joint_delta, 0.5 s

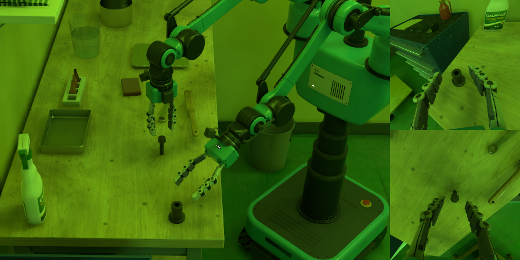R joints -1 70 104 0 90 -74, 784 -163 111, 0 0 -100, -97 26 0, 52. L joints -7 68 135 0 30 0, 908 77 98, 86 -10 -50, -11 -99 0, 67. Torso joints 282. Camera 1819 966 1275, -57 -55 -61, -70 71 2

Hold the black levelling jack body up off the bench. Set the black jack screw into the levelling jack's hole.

R499524532500500501500 L501596486509498497500
